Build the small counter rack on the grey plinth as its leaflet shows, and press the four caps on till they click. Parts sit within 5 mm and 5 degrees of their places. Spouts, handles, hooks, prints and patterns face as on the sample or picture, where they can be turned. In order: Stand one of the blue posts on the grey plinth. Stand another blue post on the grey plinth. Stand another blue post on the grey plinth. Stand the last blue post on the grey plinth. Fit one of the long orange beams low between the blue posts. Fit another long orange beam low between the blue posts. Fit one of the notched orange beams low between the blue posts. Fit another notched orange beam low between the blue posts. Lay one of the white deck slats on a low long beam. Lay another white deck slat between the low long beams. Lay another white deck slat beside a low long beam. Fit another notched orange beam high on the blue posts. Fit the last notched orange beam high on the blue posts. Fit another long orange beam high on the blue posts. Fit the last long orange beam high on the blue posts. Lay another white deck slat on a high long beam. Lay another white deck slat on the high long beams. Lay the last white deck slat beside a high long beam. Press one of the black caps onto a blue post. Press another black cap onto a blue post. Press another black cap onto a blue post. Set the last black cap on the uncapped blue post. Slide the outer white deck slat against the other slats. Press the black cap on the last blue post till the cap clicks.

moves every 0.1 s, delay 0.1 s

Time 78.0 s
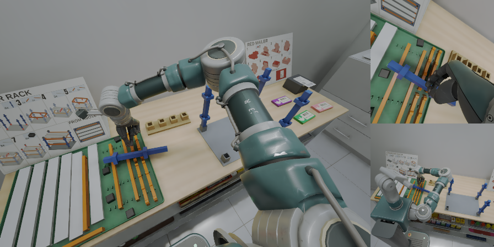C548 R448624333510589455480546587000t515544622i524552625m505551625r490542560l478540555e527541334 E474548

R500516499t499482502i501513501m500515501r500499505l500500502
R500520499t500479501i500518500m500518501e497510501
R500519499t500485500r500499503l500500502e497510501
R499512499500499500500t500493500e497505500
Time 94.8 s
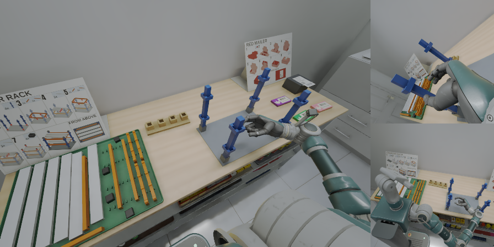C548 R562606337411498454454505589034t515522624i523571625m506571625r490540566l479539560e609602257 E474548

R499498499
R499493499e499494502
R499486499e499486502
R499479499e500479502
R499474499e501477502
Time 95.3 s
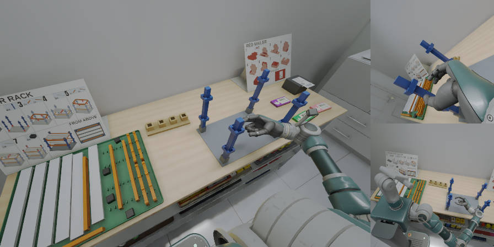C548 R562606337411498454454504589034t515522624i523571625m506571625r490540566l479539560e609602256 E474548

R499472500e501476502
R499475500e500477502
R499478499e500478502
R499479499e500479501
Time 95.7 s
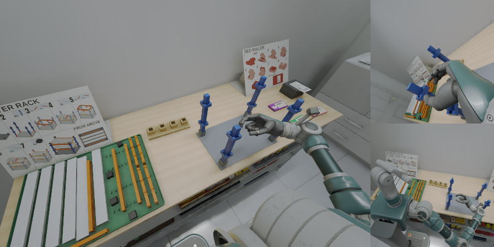C548 R562604337411498454454505589034t515522624i523571625m506571625r490540566l479539560e609602257 E474548

R499478499e500479502
R499478499e500479502
R499479499e500479502
R499480499e500479502
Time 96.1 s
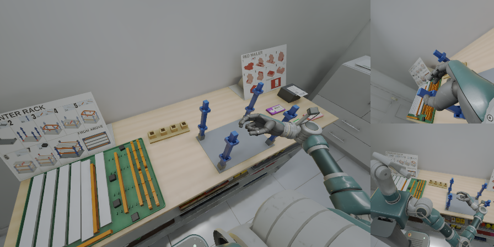C548 R562604337411498454454505589034t515522624i523571625m506571625r490540566l479539560e609602256 E474548

R499479499e500479502
R499479499e500479502
R499482499e499480502
R499488499e498483502
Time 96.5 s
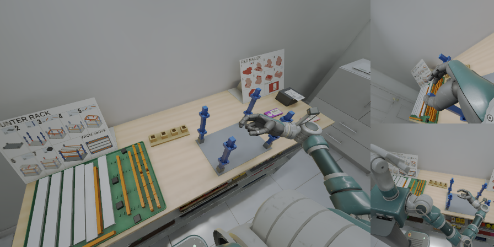C548 R562604337411498454454505589034t515522624i523571625m506571625r490540566l479539560e609601256 E474548

hold
hold
hold
hold
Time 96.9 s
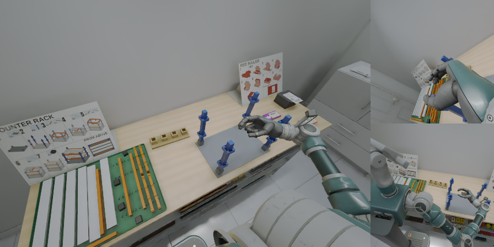C548 R562607337411497454454505589034t515522624i523571625m506571625r490540566l479539560e609603256 E474548

hold
R495498497501498498500t500504500i500496500m500496500
R491497495501497496500t500505500i500495500m500495500
R484496492503494493500i500495500m500495500
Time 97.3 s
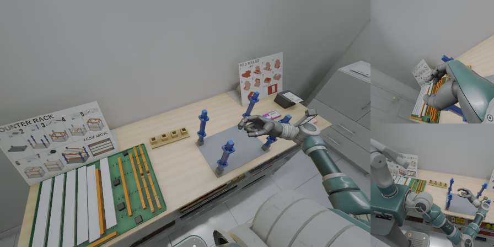C548 R560606336412500452452505588028t515525624i523568625m506568625r490540566l479539560e609602257 E474548

R478495490504491490500t500504500i500495500m500495500
R471494488506488487500t500504500
R468495488507487486500t500502500i500499500m500499500
R466496488508487486500t501507498i500496499m500496499r500500499l500500498
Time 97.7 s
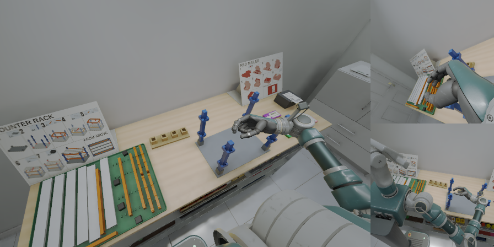C548 R552605332420515442442507581019t515529624i523564625m506564625r490540566l479539560e612598259 E474548

R467497489508487488500t500501500i500499500m500499500r499500500l501500500
R473499492507489491500t500506499i500496499m500497499r500500499l500500499e502491518
R479500496506492493500t499498501i500501500m500501500r500500501l500500501e502491516
R483501497505494495500e505483516
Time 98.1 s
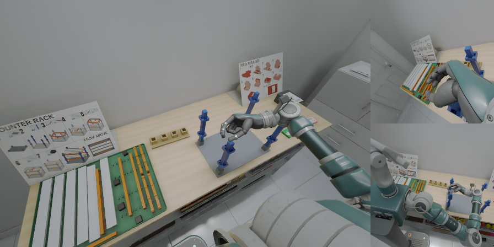C548 R540605328435534432430508571012t515534624i524561625m506561625r490540565l479539559e614592267 E474548

R485501496504494495500t500497501e516452519
R480505496504492495500e516431531
R469512497506488493500e505424549
R460519499508485492500e488432563
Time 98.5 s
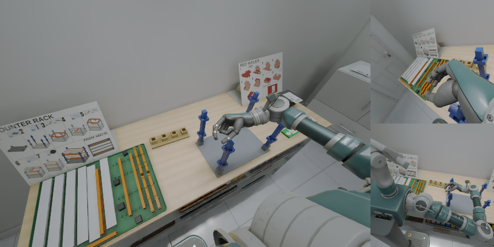C548 R534607327444541428424509564017t515531624i524563625m506563625r490540566l478539560e618576274 E474548

R456525501509483492500e472441569
R455529501509483493500e462459567
R455530501510483493500e458479559
R456529499510483494500e458497549
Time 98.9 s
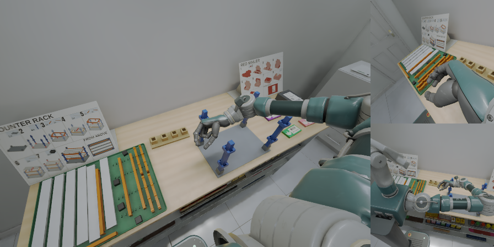C548 R517619327470557423411511543017t515531625i524563625m506563625r490540566l478539560e604549306 E474548

R456527498511483494500e460507541
R457527497512484495500e462514535
R458526496513484496500
R459526495513485496500
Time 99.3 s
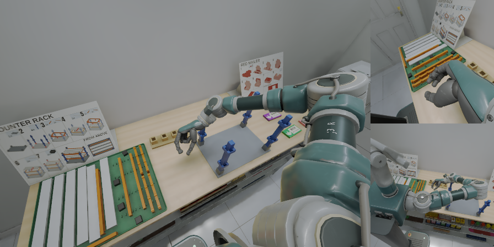C548 R502630327490568428404513525017t515531625i524563625m506563625r490540566l478539560e591552318 E474548

R459525494513485496500
R459523493513485497500
R459522493514485498500
R459520493515485499500e465522511
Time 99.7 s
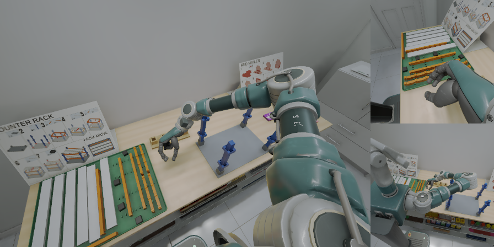C548 R487641325508580441401515506017t515531625i524563625m506563625r490540566l478539560e573555329 E474548

R459519493515486500500e465523509
R460520493515486501500e459513509
R460520493515486502500
R462522493515486502500
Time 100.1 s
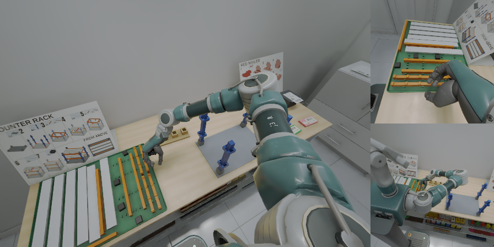C548 R471650324519590462402515488017t515531625i524563625m506563625r490540566l478539560e556561334 E474548

R465525492515486503500
R466526492514486504500
R466527492514486504500e460513497
R467527492514486504500e461513495
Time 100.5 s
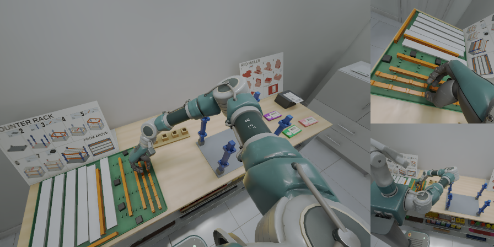C548 R455662322520597487406515469017t515531625i524563625m506563625r490540566l478539560e535566334 E474548

R470526492513487504500e463511494
R475523493511489504500e472514493
R483516495508492503500e481511494
R490509496505496502500e490507496
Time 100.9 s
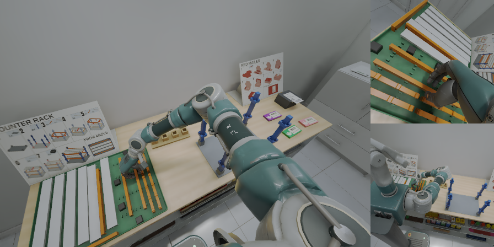C548 R445672321516599504411516457017t515531625i524563625m506563625r490540566l478539560e523571332 E474548

Re496502499
hold
hold
hold
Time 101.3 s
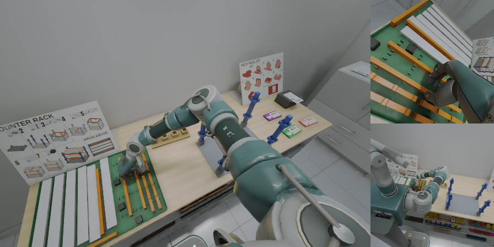C548 R444672321515599506412516456017t515531625i524563625m506563625r490540566l478539560e521571331 E474548

R499500498500499500500
hold
Re506508499
Re512519497
Re516525496
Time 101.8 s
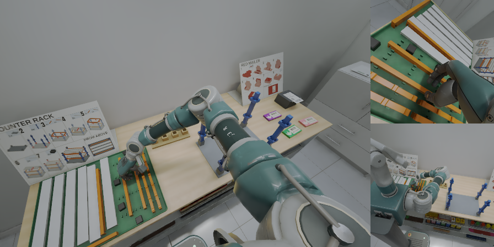C548 R444672321515599507412516455017t515531625i524563625m506563625r490540566l478539560e522572331 E474548

R501499499500501500500e516526495
Re515527493
Re514528491
R499500499e512528490
